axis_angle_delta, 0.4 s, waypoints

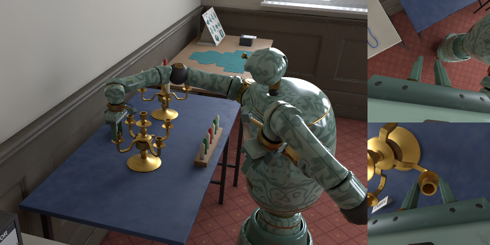R 657 -268 181, -1 -1 -100, 48 88 -1, 43. L 334 352 383, 14 -41 -90, -94 -34 1, 26. Base. Camera 747 1217 985, -22 -87 -45, -97 23 3

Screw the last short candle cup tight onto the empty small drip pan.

right position: 0.0 0.0 0.0; rotation: 0.29 0.86 0.41 0.1; gripper: 0.0
left position: 0.0 0.0 0.0
base: 0.0 0.0 0.0
